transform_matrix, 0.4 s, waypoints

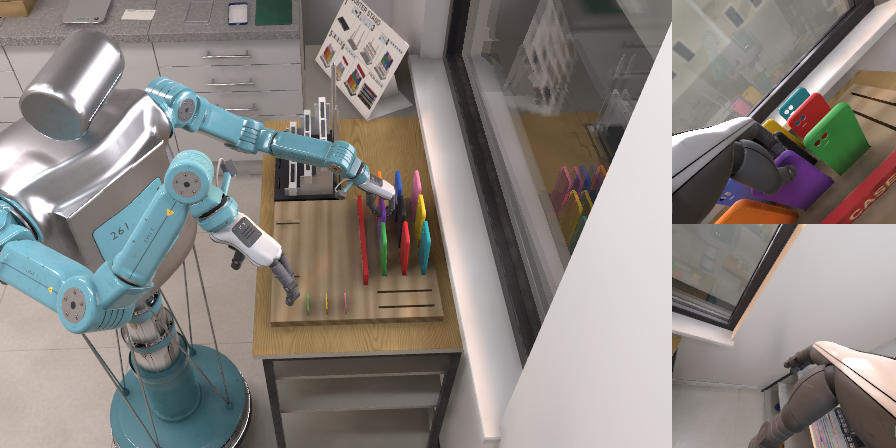R 539 -73 606, 0 0 -100, 100 0 0, 96, tips 15 -12 123, 21 106 124, 4 106 125. L 439 535 154, 3 2 -100, -86 -51 -4, 0, tips 17 -44 122, 21 -56 123, 4 -55 124. Base. Camera 989 -552 1466, -36 56 -75, 84 54 0
right matrix: 0.000 1.000 0.000 0.539 1.000 0.000 0.002 -0.073 0.002 0.000 -1.000 0.606; gripper: 0.096; thumb: 0.015 -0.012 0.123; index: 0.021 0.106 0.124; middle: 0.004 0.106 0.125
left matrix: 0.514 -0.857 0.034 0.439 -0.858 -0.514 0.020 0.535 0.000 -0.039 -0.999 0.154; gripper: 0.000; thumb: 0.017 -0.044 0.122; index: 0.021 -0.056 0.123; middle: 0.004 -0.055 0.124
base: 0.000 0.000 0.000

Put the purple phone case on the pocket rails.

right matrix: 0.000 1.000 0.000 0.538 1.000 0.000 0.000 -0.073 0.000 0.000 -1.000 0.606
left matrix: 0.515 -0.857 0.026 0.428 -0.857 -0.514 0.021 0.527 -0.004 -0.033 -0.999 0.216; thumb: 0.017 -0.051 0.119; index: 0.021 -0.051 0.122; middle: 0.004 -0.050 0.121
